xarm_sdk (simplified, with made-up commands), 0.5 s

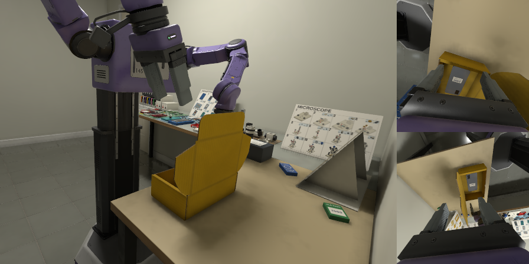R 528 -275 1071, 4 42 -91, -99 11 0, 70. L 484 18 864, 3 -6 -100, 100 6 2, 86. Base. Camera 829 -576 1106, -58 78 -25, 79 61 9
right.set_servo_cartesian([528.3, -275.1, 1071.1, 179.9, 24.7, -96.3])
right.set_gripper_position(632)
left.set_servo_cartesian([484.0, 18.4, 864.2, 178.7, 3.6, 93.2])
left.set_gripper_position(781)
base.move(0.0, 0.0, 0.0)

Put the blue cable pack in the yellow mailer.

right.set_servo_cartesian([528.0, -275.5, 1071.2, 180.0, 24.7, -96.3])
left.set_servo_cartesian([511.8, 153.6, 863.9, 178.4, 7.9, 105.6])
base.move(-0.1, 0.0, 0.0)
